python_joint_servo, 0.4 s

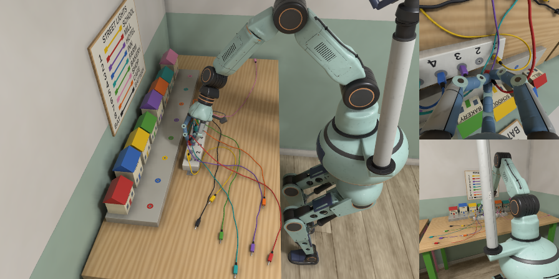R joints 0 30 103 61 32 -108, 548 116 853, 30 46 -83, 47 69 55, 2, tips 0 -4 143, 11 2 146, -11 3 146. Torso joints 211. Base. Camera 327 1078 1790, 11 -71 -69, -99 -13 -2
arm.servo_j([0.000, 0.525, 1.795, 1.064, 0.559, -1.877])
arm.gripper.move(0.002)
arm.move_thumb(0.000, -0.004, 0.143)
arm.move_index(0.011, 0.002, 0.146)
arm.move_middle(-0.011, 0.003, 0.146)
torso.move(0.211)
base.move(0.000, 0.000, 0.000)

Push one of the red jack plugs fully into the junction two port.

arm.servo_j([-0.007, 0.549, 1.747, 1.022, 0.586, -1.822])
arm.gripper.move(0.007)
arm.move_thumb(0.000, 0.006, 0.136)
arm.move_index(-0.012, -0.007, 0.131)
arm.move_middle(0.012, -0.007, 0.131)
